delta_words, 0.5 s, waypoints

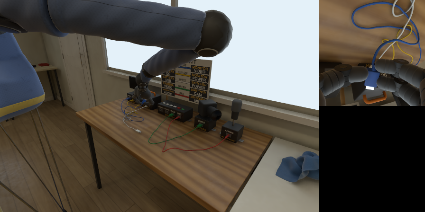R -114 424 1084, -8 77 63, -90 -33 30, 11, tips 0 -17 158, 15 14 159, -15 19 161. Base. Camera 540, 0 38 92, 100 1 0

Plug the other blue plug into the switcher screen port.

R right 101 down 51 near 26 tipnear 29 cw 15 tipleft 2 close 11t500516490i500490496m500483492 B500500500
